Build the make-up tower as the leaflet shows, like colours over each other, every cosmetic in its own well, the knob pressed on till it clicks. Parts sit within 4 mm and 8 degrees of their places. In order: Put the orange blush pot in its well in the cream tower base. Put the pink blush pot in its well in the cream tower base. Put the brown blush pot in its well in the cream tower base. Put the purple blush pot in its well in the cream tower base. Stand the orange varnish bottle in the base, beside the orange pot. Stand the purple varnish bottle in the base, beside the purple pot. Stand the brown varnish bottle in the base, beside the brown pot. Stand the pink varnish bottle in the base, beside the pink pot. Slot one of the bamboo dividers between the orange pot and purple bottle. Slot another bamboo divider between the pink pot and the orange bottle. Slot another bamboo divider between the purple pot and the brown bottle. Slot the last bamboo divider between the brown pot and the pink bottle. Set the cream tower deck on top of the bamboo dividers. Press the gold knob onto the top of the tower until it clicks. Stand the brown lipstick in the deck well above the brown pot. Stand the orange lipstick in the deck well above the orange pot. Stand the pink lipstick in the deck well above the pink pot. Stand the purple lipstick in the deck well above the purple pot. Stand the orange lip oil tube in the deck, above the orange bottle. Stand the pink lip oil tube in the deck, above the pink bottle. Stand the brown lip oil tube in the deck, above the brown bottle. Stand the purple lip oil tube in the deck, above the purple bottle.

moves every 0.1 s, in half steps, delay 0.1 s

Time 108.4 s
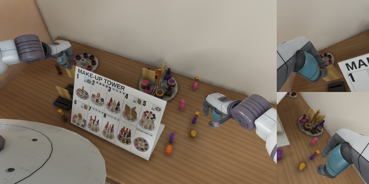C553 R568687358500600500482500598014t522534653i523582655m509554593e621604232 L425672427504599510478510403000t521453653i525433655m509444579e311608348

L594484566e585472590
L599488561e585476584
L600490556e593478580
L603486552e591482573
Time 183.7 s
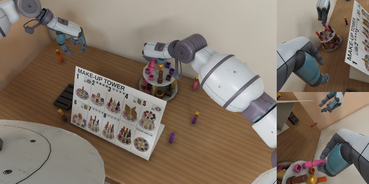C553 R510666425506586550408486536004t522539653i525572655m509556578e597632299 L428658428500600500402500480017t522468653i523416655m509446592e316604353

R481550537507494484500e473506534
R493542514
R502528500
hold
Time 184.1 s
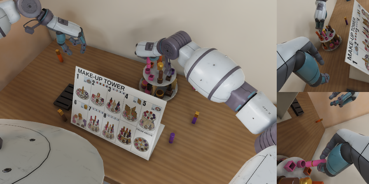C553 R508674431511584552406492533004t522539653i525572655m509556578e593634304 L428658428500600500402500480017t522468653i523416655m509446592e316604353

hold
hold
R498502500
hold
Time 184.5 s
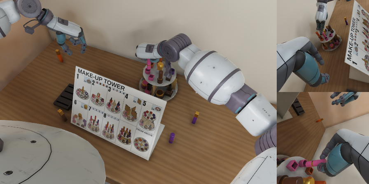C553 R508674430511584553406491533004t522539653i525572655m509556578e593634304 L428658428500600500402500480017t522468653i523416655m509446592e316604353

Rt504518495
R500500500
hold
hold
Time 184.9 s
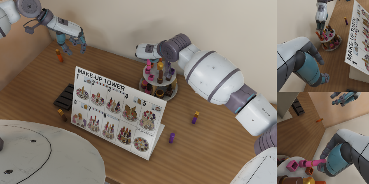C553 R508674430511584553406491533004t523539653i525572655m509556578e593634304 L428658428500600500402500480017t522468653i523416655m509446592e316604353

R496502499502500500500
R494504499504500501500
R496508499
R500512498
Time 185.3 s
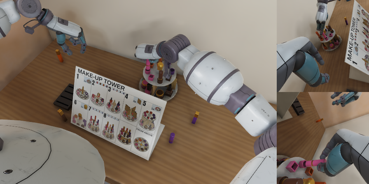C553 R507675430510583554406490533004t523539653i525572655m509556578e593635303 L428658428500600500402500480017t522468653i523416655m509446592e316604353

R500514498
R500516500
R500518500
R500522500
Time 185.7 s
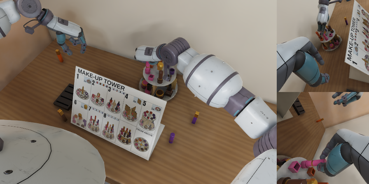C553 R507678430510583554406490533004t523539653i525572655m509556578e593637303 L428658428500600500402500480017t522468653i523416655m509446592e316604353

R500522500
R500518500
R500510500
hold
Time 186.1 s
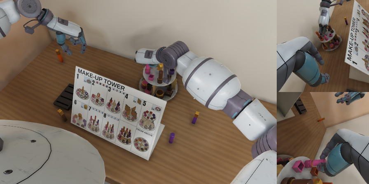C553 R507682430510583554406490533004t522539653i525572655m509556578e593639303 L428658428500600500402500480017t522468653i523416655m509446592e316604353

hold
Rt503514496i502486495
R500500502t501505499i500495499
Rt500499500i500501500
hold
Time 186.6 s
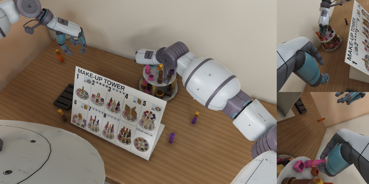C553 R507682430510583554406490533006t522538653i524574656m509556578e593639303 L428658428500600500402500480017t522468653i523416655m509446592e316604353

R500500500t500499500
Rt500499500i500501500
Rt501497500i500503500
R500496500t500493499i499509499m500498503
R502480500t499492500i498510499m500499507
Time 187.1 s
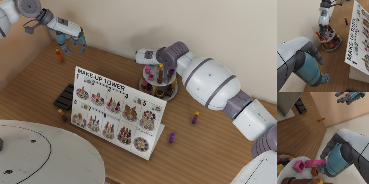C553 R507681430510583554406490533014t522533653i524579655m509555580e593639303 L428658428500600500402500480017t522468653i523416655m509446592e316604353

R505460497498502502500t499501500i499501500m500500507
R519440486497506505500t499501500i499501500m500500508e519466486
R537434472494512509500t500498500i500502500m500500503
R562448456491520514500t500494500i499506500m500500503
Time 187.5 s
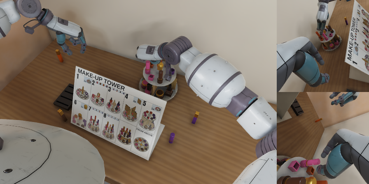C553 R512669427510585552409487539017t521531653i523583655m509555588e597633300 L428658428500600500402500480017t522468653i523416655m509446592e316604353

R578478445487526517500t500496500i499505500m500500503
R587508439488528519500e550504418
R585524439488528519500m500500503e547506414
R578534436487528517500m500500502
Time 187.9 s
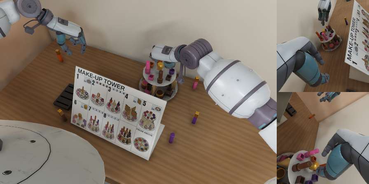C553 R527671415508590544419480555022t521529653i522587655m509554591e606633284 L428658428500600500402500480017t522468653i523416655m509446592e316604353

R570536434485530515500m500500502
R559538430485530515500
R550538426487532515500
R536540421486532513500
